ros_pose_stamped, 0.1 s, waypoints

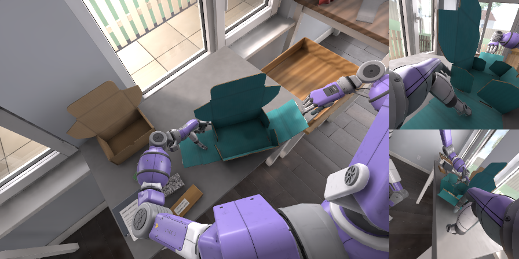R 439 -214 65, 1 27 -96, 1 96 27, 22, tips 15 20 124, 15 72 125, 6 43 73, -10 40 65. L 484 185 25, -28 -68 -67, -76 59 -28, 67, tips 25 11 123, 15 -98 126, 6 -44 74, -10 -40 66. Base. Camera 129 220 795, 46 2 -89, -23 -96 -14
right_pose: {position: {x: 0.4387, y: -0.2142, z: 0.0649}, orientation: {x: 0.004, y: 0.991, z: 0.136, w: 0.002}}
right_gripper: {position: 0.0218}
right_thumb: {thumb_x: 0.0153, thumb_y: 0.0205, thumb_z: 0.1242}
right_index: {index_x: 0.0152, index_y: 0.0715, index_z: 0.1250}
right_middle: {middle_x: 0.0064, middle_y: 0.0431, middle_z: 0.0733}
right_ring: {ring_x: -0.0097, ring_y: 0.0401, ring_z: 0.0654}
left_pose: {position: {x: 0.4837, y: 0.1852, z: 0.0249}, orientation: {x: 0.354, y: -0.844, z: 0.286, w: 0.285}}
left_gripper: {position: 0.0670}
left_thumb: {thumb_x: 0.0247, thumb_y: 0.0111, thumb_z: 0.1228}
left_index: {index_x: 0.0152, index_y: -0.0983, index_z: 0.1257}
left_middle: {middle_x: 0.0064, middle_y: -0.0436, middle_z: 0.0744}
left_ring: {ring_x: -0.0096, ring_y: -0.0402, ring_z: 0.0659}
base: {forward: 0.0000, left: 0.0000, turn_left: 0.000}

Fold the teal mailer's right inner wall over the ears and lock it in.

right_pose: {position: {x: 0.4397, y: -0.1863, z: 0.0771}, orientation: {x: 0.004, y: 0.987, z: 0.162, w: 0.002}}
right_gripper: {position: 0.0182}
right_thumb: {thumb_x: 0.0153, thumb_y: 0.0222, thumb_z: 0.1241}
right_index: {index_x: 0.0152, index_y: 0.0717, index_z: 0.1249}
right_middle: {middle_x: 0.0064, middle_y: 0.0432, middle_z: 0.0738}
right_ring: {ring_x: -0.0097, ring_y: 0.0401, ring_z: 0.0662}
left_pose: {position: {x: 0.4818, y: 0.1826, z: 0.0147}, orientation: {x: 0.351, y: -0.845, z: 0.296, w: 0.273}}
left_gripper: {position: 0.0520}
left_thumb: {thumb_x: 0.0036, thumb_y: 0.0061, thumb_z: 0.1218}
left_index: {index_x: 0.0167, index_y: -0.0915, index_z: 0.1273}
left_middle: {middle_x: 0.0064, middle_y: -0.0429, middle_z: 0.0744}
left_ring: {ring_x: -0.0095, ring_y: -0.0401, ring_z: 0.0659}
base: {forward: 0.0000, left: -0.0002, turn_left: 0.000}
